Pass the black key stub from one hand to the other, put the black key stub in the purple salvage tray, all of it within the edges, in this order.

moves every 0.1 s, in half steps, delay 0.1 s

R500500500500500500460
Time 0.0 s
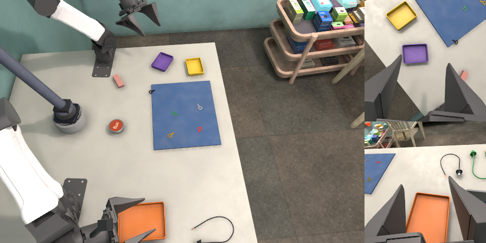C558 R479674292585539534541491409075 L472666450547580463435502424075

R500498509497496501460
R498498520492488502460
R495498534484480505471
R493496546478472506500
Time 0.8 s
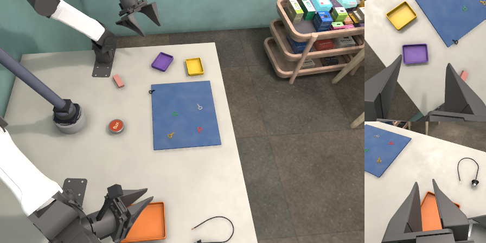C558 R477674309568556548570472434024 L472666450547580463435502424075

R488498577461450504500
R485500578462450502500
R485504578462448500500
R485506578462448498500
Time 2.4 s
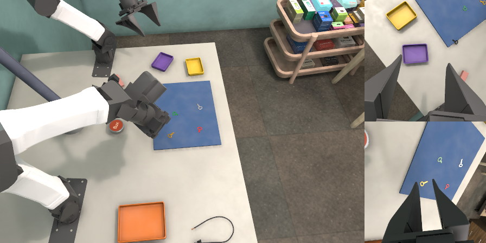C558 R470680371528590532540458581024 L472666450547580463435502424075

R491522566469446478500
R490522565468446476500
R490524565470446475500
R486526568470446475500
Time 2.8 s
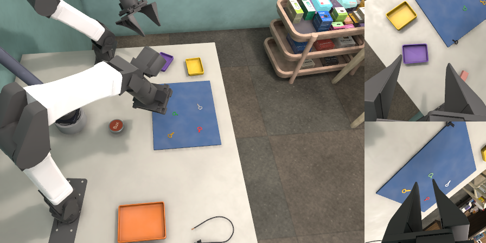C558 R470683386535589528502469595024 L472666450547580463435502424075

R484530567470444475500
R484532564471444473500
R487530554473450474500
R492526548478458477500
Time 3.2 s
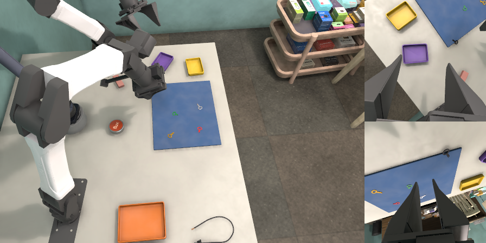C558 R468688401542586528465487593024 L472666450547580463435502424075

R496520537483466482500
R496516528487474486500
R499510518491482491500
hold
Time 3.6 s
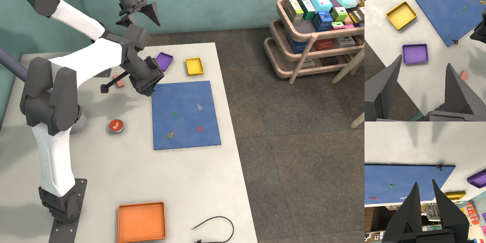C558 R468691407546584529449498586024 L472666450547580463435502424075

hold
R501500503
R501500503497496496492
R499504506
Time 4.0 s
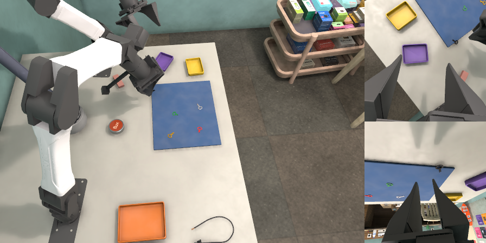C558 R468691407546584529449499586020 L472666450547580462435502424075

R498508512500494496500
R496514520504490493500
R495518529507490492500
R499524531506492494500
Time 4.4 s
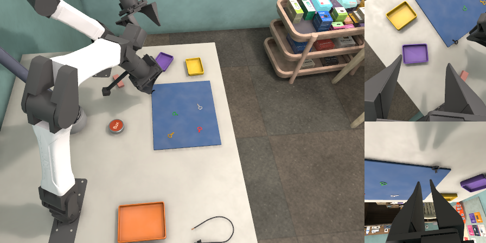C558 R467693411548581533446498584016 L472666451547580463435502424075

R506526531505494496500
R513526523
R513524518
R510518515
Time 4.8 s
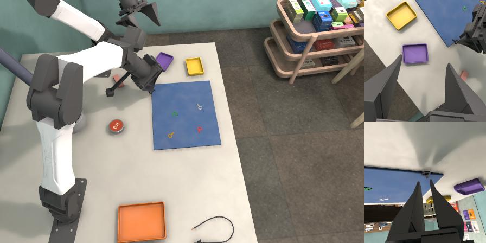C558 R469697416549580536444497583016 L472666450547580463435502424075

R509514512
R510508507
hold
hold
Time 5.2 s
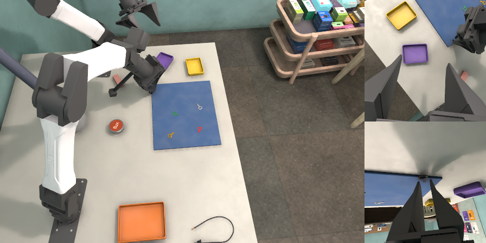C558 R470699417549580536444497583016 L472666450547580463435502424075

R501502503
hold
R504504500
R505506503
R503508504
hold
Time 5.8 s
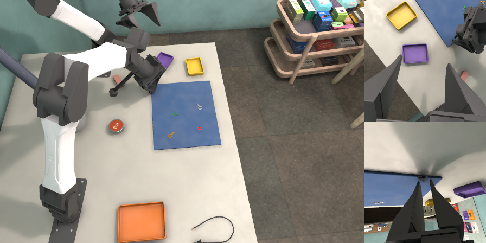C558 R470700417549580536444497583016 L472666450547580463435502424075

hold
R503506499500500500497
R504508497
R502508496500498500497
hold
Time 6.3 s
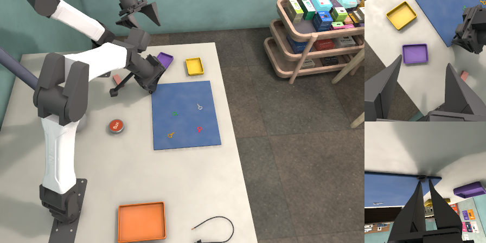C558 R471699418549579537443496582010 L472666450547580463435502424075

R501510494497500501497
hold
hold
R501508494497500501497
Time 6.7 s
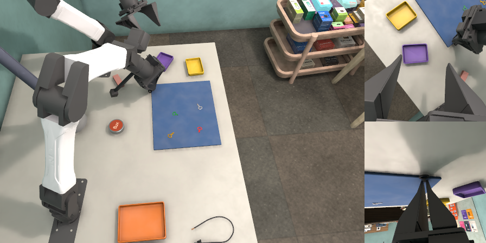C558 R470700418549579537443496582005 L472666450547580463435502424075

hold
R504508493497502501500
R500500491
R498488492
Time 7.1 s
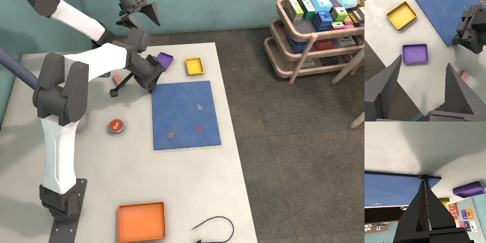C558 R470699418549579538443496582000 L472666450547580463435502424075

R498478487497502501506
R496476486
R499478490
R501482498
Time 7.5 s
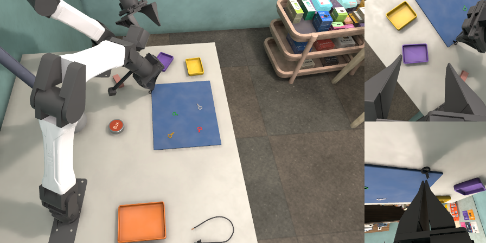C558 R470696416549580536444498583002 L472666450547580463435502424075

hold
R501488503503500499500
hold
R500500500500500500500 L500500500
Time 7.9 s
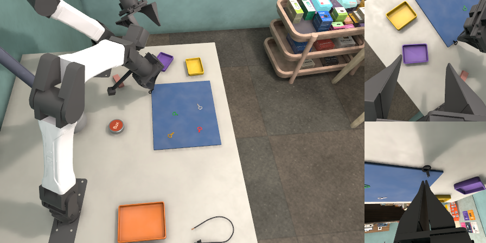C558 R469695416548580536443498582002 L472666450547580462435502424075

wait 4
R500502504503494499514
R498506508508490498500
R497514510508490498500
R501516507
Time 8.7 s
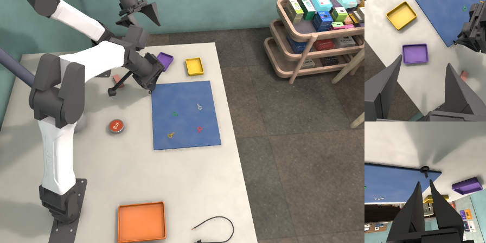C558 R469697417548578540440496580016 L472666450547580462435502424075

R504512509503496499500
R505512507
R505516503
R503518499
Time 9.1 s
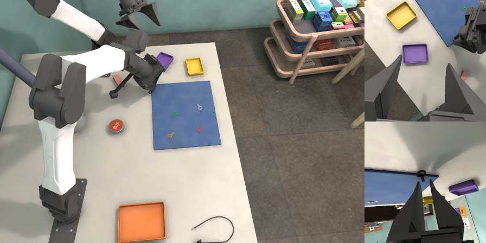C558 R470698419547577543438494578016 L472666450547580462435502424075

hold
hold
R503506495497500501497
R504504493
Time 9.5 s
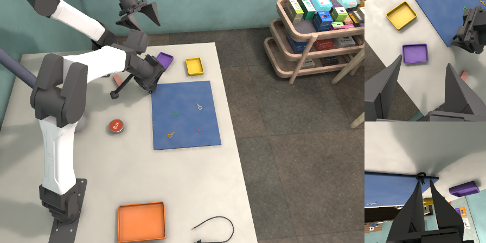C558 R470699418548577542438495579013 L472666450547580462435502424075

R501504494499500502497
hold
hold
R500506496497500501500
R500504496497500501497
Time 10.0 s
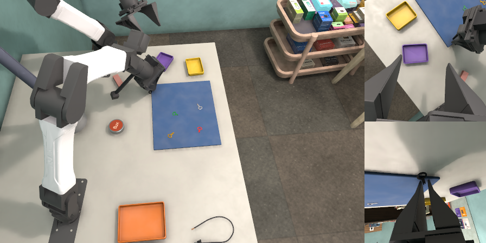C558 R470699418547577543438495578010 L472666450547580462435502424075

hold
R503504495499500502497
hold
R500502496
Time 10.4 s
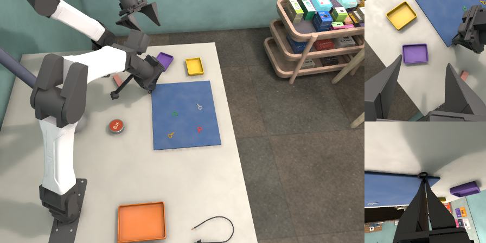C558 R470699418547577543438494578003 L472666450547580462435502424075

R498498495
R498490495
R499482493497502501509
R497470496
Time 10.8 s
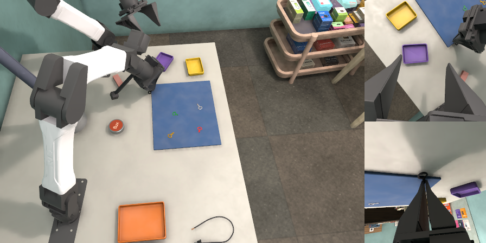C558 R470698417547578541438495579003 L472666450547580462435502424075

R497460496503500499500
R496458498
R496466498
R498478499
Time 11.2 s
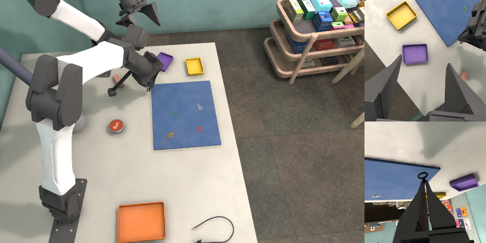C558 R469692417547578542438495579004 L472666450547580463435502424075

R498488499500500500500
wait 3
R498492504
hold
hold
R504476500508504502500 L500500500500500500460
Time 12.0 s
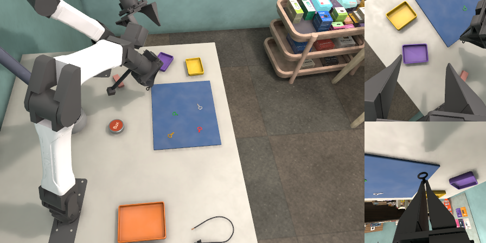C558 R469692416547578541438495579004 L472666450547580462435502424075

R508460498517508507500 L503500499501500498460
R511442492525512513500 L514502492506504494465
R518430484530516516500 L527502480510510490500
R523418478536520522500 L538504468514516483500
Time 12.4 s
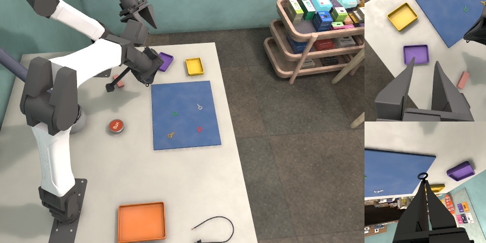C558 R471683415545576548444482581004 L474666449549579463434506425031

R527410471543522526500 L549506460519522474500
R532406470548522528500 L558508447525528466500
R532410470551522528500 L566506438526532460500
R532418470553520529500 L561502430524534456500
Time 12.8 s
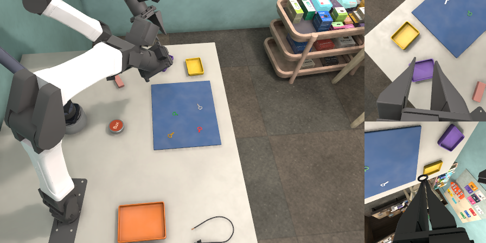C558 R477666410541566563462450578004 L484666440558573465426529439031

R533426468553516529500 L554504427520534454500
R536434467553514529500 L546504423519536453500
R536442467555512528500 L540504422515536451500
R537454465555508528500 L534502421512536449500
